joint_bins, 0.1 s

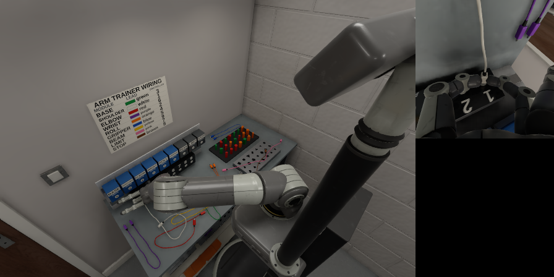R joints -61 76 -41 99 -25 -45 30, 669 340 59, 53 37 -76, -2 91 42, 7, tips 0 -18 157, 30 126 155, 0 13 161, -30 127 155. Torso joints 965. Base. Camera -52 457 1084, 55 -50 -67, -68 -73 -2

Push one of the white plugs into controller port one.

129 129 128 126 127 129 129 0 128 128 128 128 128 128 128 128 128 128 128 128 128 128 128 128
